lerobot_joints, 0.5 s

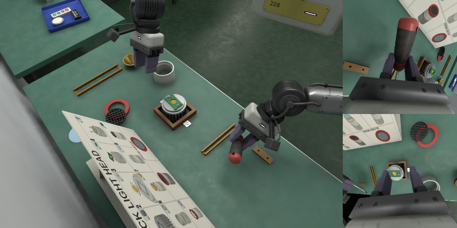R joints 87 55 -77 107 75 -82 -114, 573 -279 1040, 42 8 -91, -21 -96 -18, 46. L joints 87 34 -95 104 58 -54 -87, 594 61 940, 51 -35 -78, 8 -89 45, 28. Torso joints 279. Base. Camera 941 120 1537, -43 -37 -82, -57 82 -7
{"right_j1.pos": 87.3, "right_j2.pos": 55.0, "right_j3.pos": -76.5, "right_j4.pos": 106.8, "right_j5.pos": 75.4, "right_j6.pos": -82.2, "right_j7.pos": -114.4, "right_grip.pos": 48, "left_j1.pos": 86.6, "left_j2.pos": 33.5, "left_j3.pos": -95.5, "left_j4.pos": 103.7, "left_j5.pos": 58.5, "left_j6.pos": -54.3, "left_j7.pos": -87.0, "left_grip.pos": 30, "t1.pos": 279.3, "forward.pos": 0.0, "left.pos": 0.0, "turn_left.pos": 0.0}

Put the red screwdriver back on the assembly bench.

{"right_j1.pos": 87.3, "right_j2.pos": 54.9, "right_j3.pos": -76.5, "right_j4.pos": 106.7, "right_j5.pos": 75.5, "right_j6.pos": -82.4, "right_j7.pos": -114.3, "right_grip.pos": 48, "left_j1.pos": 86.0, "left_j2.pos": 33.7, "left_j3.pos": -95.2, "left_j4.pos": 94.9, "left_j5.pos": 69.1, "left_j6.pos": -62.5, "left_j7.pos": -82.1, "left_grip.pos": 0, "t1.pos": 279.4, "forward.pos": -0.1, "left.pos": 0.0, "turn_left.pos": 0.0}
